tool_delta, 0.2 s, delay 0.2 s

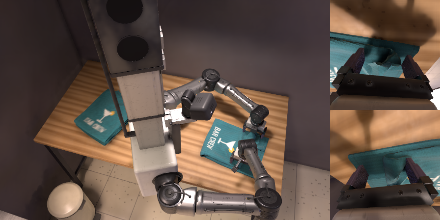R 320 1398 696, 0 100 0, -89 0 45, 94. L 418 1397 889, 0 100 0, 89 0 -46, 94. Base. Camera 1450, -5 79 61, 100 6 0

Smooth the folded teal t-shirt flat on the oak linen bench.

R497518495503500500500 L494488500495500499500 B500500500
